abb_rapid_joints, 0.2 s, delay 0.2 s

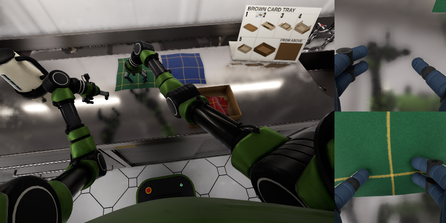R joints -21 51 40 36 -73 106, 723 80 22, 9 -2 -100, -5 -100 1, 57, tips 0 -38 145, 12 37 147, -12 37 146. L joints 16 18 102 46 -111 91, 590 283 61, 25 1 -97, 4 -100 0, 58, tips 0 38 146, 12 -37 146, -12 -37 146. Torso joints 640. Base. Camera 100 -8 728, 48 -7 -88, -15 -99 0
T_ROB_R: MoveAbsJ [-20.6,51.3,39.9,35.6,-72.7,106.2], vmax, fine, tool0;
T_ROB_R: g_MoveTo 57.5;
T_ROB_R: Set_thumb [0.0,-37.7,145.4];
T_ROB_R: Set_index [11.5,36.7,146.8];
T_ROB_R: Set_middle [-11.5,36.9,146.4];
T_ROB_L: MoveAbsJ [16.2,18.1,102.4,45.7,-110.5,91.2], vmax, fine, tool0;
T_ROB_L: g_MoveTo 58.4;
T_ROB_L: Set_thumb [0.0,38.2,145.5];
T_ROB_L: Set_index [11.5,-37.4,146.4];
T_ROB_L: Set_middle [-11.5,-37.1,146.4];
Set_torso [640.4];
Set_base [0.0,0.0,0.0];

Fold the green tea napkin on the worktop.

T_ROB_R: MoveAbsJ [-20.5,50.9,40.8,35.6,-73.2,106.4], vmax, fine, tool0;
T_ROB_R: g_MoveTo 58.0;
T_ROB_R: Set_thumb [0.0,-38.1,144.9];
T_ROB_R: Set_index [11.5,37.3,147.1];
T_ROB_R: Set_middle [-11.5,37.0,146.3];
T_ROB_L: MoveAbsJ [16.0,18.0,102.5,45.6,-110.5,91.4], vmax, fine, tool0;
T_ROB_L: g_MoveTo 58.1;
T_ROB_L: Set_thumb [0.0,38.8,145.4];
T_ROB_L: Set_index [11.5,-37.0,146.3];
T_ROB_L: Set_middle [-11.5,-36.8,146.8];
Set_base [-0.1,0.0,0.0];
